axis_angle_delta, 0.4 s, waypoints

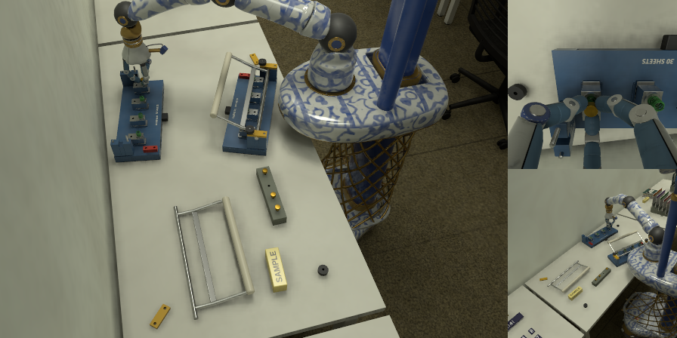R 635 -245 84, 0 0 -100, 64 77 0, 12, tips 0 -15 146, 11 6 147, -12 7 146. Base. Camera 575 1054 1158, -15 -60 -78, -97 25 0

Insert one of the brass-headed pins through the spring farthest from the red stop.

position: 0.0 0.0 0.0; gripper: 1.7; thumb: 0.0 -0.3 0.0; index: 0.3 0.1 0.0; middle: -0.3 0.2 0.0
base: 0.0 0.0 0.0
